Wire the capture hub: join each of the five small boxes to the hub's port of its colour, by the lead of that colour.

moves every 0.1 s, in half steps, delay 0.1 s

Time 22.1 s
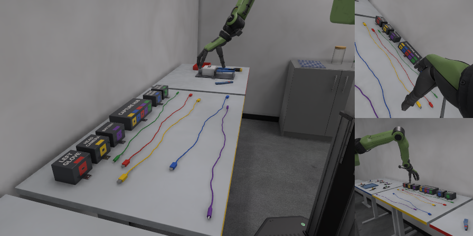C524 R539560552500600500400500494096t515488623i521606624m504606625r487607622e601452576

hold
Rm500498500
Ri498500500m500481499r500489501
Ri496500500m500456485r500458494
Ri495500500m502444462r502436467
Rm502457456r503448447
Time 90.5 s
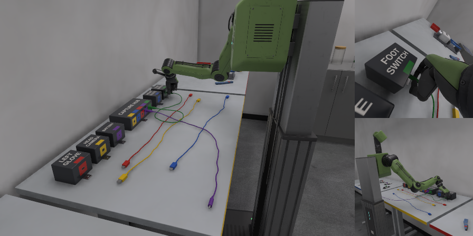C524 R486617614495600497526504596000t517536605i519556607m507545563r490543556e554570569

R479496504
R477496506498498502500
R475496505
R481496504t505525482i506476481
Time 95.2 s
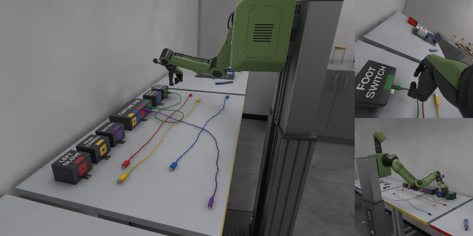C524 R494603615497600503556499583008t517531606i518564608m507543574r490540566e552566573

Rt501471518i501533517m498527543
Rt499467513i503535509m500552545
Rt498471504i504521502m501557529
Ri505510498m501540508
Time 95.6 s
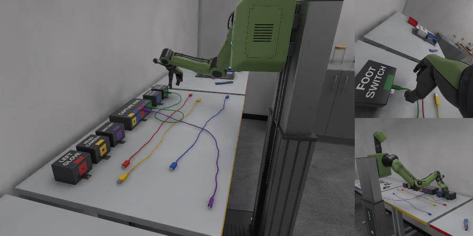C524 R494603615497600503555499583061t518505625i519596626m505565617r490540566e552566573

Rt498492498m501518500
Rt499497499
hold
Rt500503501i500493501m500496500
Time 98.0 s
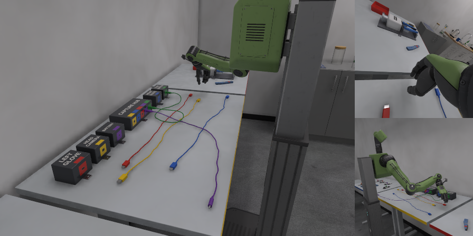C524 R538602633498600505576498565029t515525625i523568625m506569625r490540566e582566576

R496500498
hold
R500498500
hold
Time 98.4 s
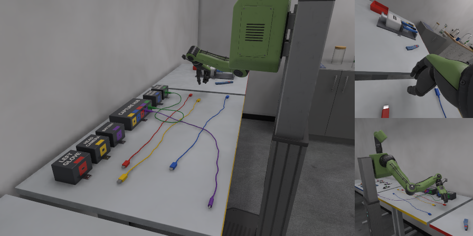C524 R537602632498600505576498565029t515525625i523568625m506569625r490540566e582566576

hold
hold
R498502504500506502500
R493506507498512504500
R489510511498520504500
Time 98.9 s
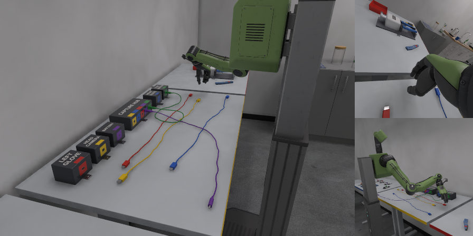C524 R537602633497600505578499563029t515525625i523568625m506569625r490540566e582566576

R486514515495526506500
R484516516495530506500
R480516516495534508500
R480514514495536508500
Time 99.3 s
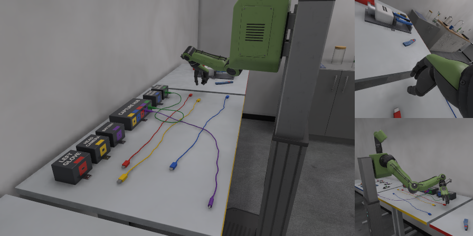C524 R534606636494600502588504547029t515525625i523568625m506569625r490540566e574565577

R479512510493536505500
R479510506494536503500
R479506504496536504500
R480506500496534502500
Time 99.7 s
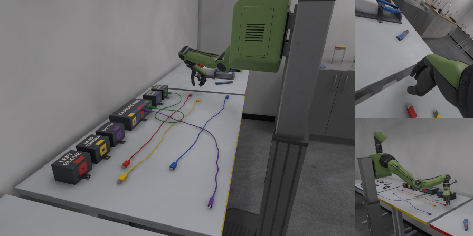C524 R529608638490600500597509522029t515525625i523568625m506569625r490540566e562561579

R480504496494536501500
R479502492494536499500
R479500488494536499500
R480500482494536497500
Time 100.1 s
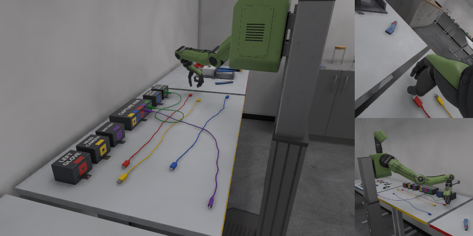C524 R525609637490599499599510496029t515525625i523568625m506569625r490540566e552554581

R482498478496536496500
R483498472497534494500
R483500468497534492500
R484498464497536492500
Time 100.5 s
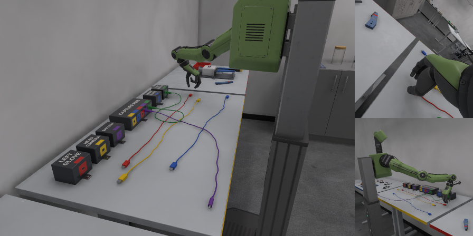C524 R521609632493600498596506471029t515525625i523568625m506569625r490540566e543546582

R484498462497536490500
R486496460497530490500
R490498463499524490500
R493496469499518492500
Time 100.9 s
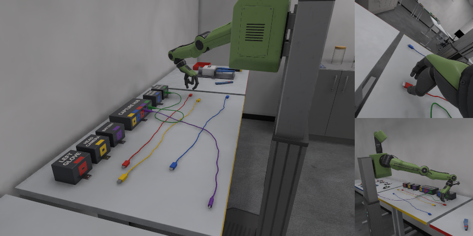C524 R519609624500600497586499450029t515525625i523568625m506569625r490540566e534535582

R496496477501514494500
R497498488
hold
R500498500500500500500
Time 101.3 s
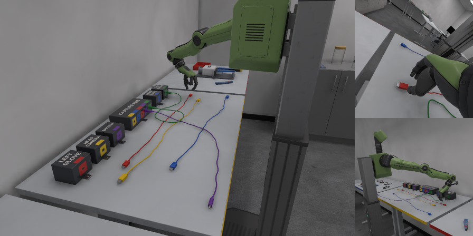C524 R518608621503600497582496443029t515525625i523568625m506569625r490540566e531531582

R500498500
hold
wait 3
R500514498502498502500
R498528496504496502500
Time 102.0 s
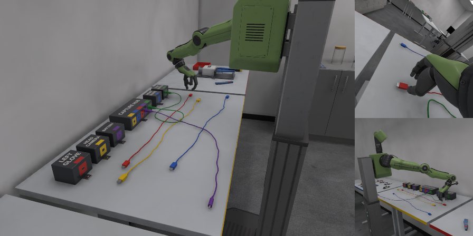C524 R518608621503600497582496443029t515525625i523568625m506569625r490540566e531530582

R499542494504492502500
R499548494506490501500
R500542496506490501500
R500528498506492501500
